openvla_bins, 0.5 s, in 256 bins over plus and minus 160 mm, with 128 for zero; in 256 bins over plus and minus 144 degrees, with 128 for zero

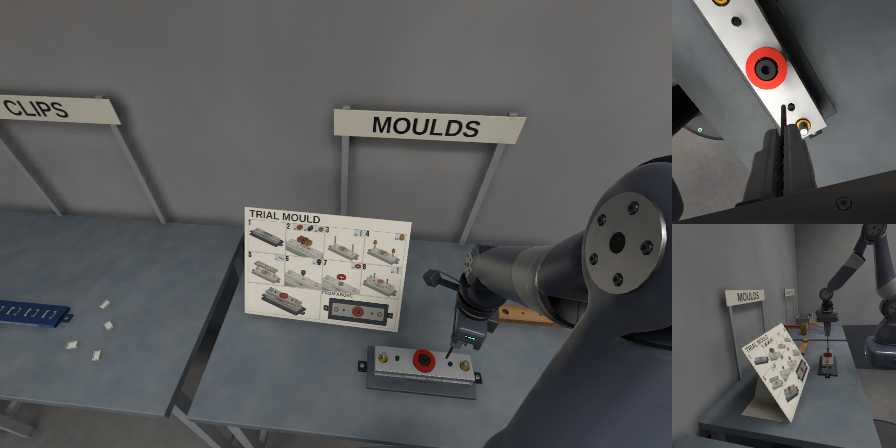R 245 235 646, 0 74 67, 34 -63 70, 4. Base. Camera 796, 0 -72 -69

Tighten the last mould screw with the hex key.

108 121 125 128 87 91 1 128 128 128
